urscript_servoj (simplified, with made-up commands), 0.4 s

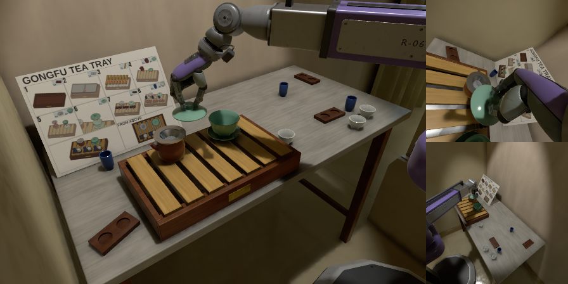R joints -24 90 91 20 -58 -34, 630 330 207, 1 0 -100, 61 79 1, 16, tips 16 31 122, 24 62 123, 6 62 123, -8 29 64, -17 31 56. Torso joints 683. Base. Camera 55 735 575, 62 -53 -58, -66 -75 -3
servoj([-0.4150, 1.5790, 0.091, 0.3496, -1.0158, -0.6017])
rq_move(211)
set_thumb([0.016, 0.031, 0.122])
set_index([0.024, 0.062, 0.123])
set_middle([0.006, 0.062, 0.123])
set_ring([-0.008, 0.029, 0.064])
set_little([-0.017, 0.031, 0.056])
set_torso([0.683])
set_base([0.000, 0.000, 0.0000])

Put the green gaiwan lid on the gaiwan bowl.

servoj([-0.2758, 1.5649, 0.042, 0.4229, -1.0613, -0.7551])
rq_move(251)
set_thumb([0.018, 0.045, 0.117])
set_index([0.022, 0.054, 0.121])
set_middle([0.006, 0.055, 0.120])
set_ring([-0.008, 0.029, 0.063])
set_little([-0.016, 0.031, 0.057])
